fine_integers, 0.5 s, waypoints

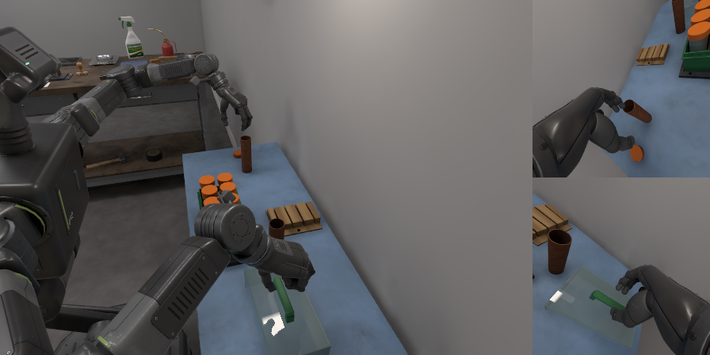R 530 -305 138, 0 -1 -100, 100 3 0, 34, tips 15 22 124, 24 71 125, 6 71 125, -10 40 66, -21 39 60. L 552 345 178, 0 0 -100, -77 64 0, 57, tips 15 -11 125, 24 -83 125, 7 -83 125, -10 -40 66, -21 -39 60. Base. Camera 398 -667 659, 21 79 -57, 97 -26 0
52975,-30476,13762,21800,22565,-51,3373,1502,2230,12402,2358,7096,12510,617,7110,12500,-1004,4011,6643,-2087,3870,5956,55204,34521,17814,13302,-28454,18,5747,1537,-1052,12452,2391,-8292,12540,667,-8306,12530,-982,-4002,6590,-2139,-3881,5967,0,0,0

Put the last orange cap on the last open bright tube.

52989,-30447,13744,21804,22569,-53,3414,1513,2199,12406,2355,7078,12513,615,7128,12506,-1012,4013,6661,-2136,3900,5967,56946,42508,9540,13445,-28444,37,5774,1548,-1028,12451,2323,-8276,12537,662,-8363,12531,-984,-4002,6600,-2079,-3894,5903,8,-11,1
